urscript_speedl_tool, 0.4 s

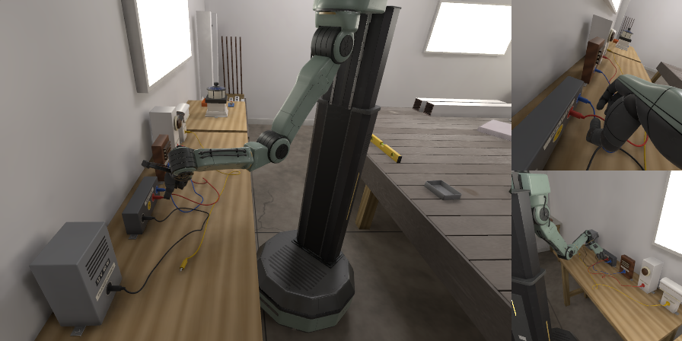R -293 558 815, -34 94 6, -1 -7 100, 11, tips 22 35 129, 24 78 130, 8 52 89, -13 48 79. Base. Camera 627, 2 49 87, 100 -4 0

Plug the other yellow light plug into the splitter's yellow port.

speedl(in_tool([-0.035, -0.089, -0.018, 0.26, 0.04, -0.59]), a=5)
rq_move(228)
set_thumb([0.000, -0.003, 0.000])
set_index([0.000, 0.000, 0.000])
set_middle([0.000, 0.000, 0.000])
set_ring([0.000, 0.000, 0.000])
set_base([0.000, 0.000, 0.000])
